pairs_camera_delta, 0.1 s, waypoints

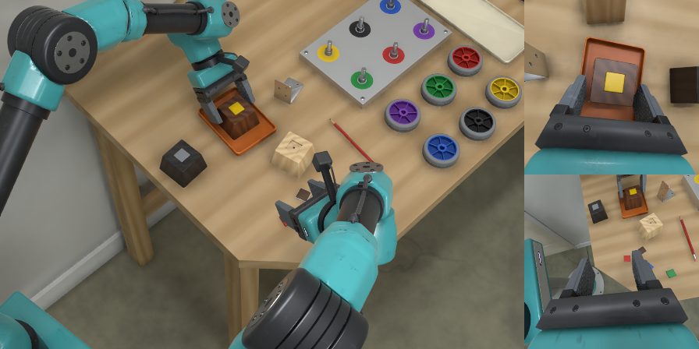R 65 46 1444, -51 -25 83, 79 -51 33, 60. L -63 -139 1745, 41 83 38, -78 53 -33, 74. Camera 1461, 1 -52 -86

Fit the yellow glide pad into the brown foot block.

R: position x=+0 y=+0 z=+0 rotation rx=-0.2 ry=+0.1 rz=-0.2 | L: position x=-4 y=-36 z=-48 rotation rx=+0.0 ry=+0.4 rz=+0.4 grip=+11
